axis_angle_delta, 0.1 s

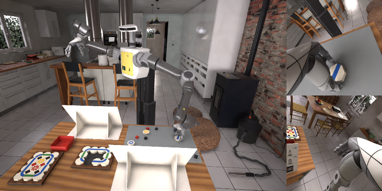R 549 -119 1444, 0 0 -100, 100 0 0, 104, tips 9 -10 133, 25 112 135, 7 113 135, -11 113 131. L 86 674 878, 0 -1 -100, 22 98 -1, 31, tips 13 -16 134, 16 -81 136, 7 -47 79, -11 -44 71. Base. Camera 893 1291 1609, -56 -74 -37, -80 60 1

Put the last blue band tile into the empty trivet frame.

right position: 0.0 0.0 0.0
left position: 0.2 0.0 1.3; rotation: -0.19 0.16 0.97 0.3; gripper: 1.6; thumb: 0.1 -0.9 -0.1; index: 0.1 0.8 -0.1; middle: 0.0 0.0 -0.3; ring: 0.0 0.0 -0.2
base: 0.0 0.0 0.0
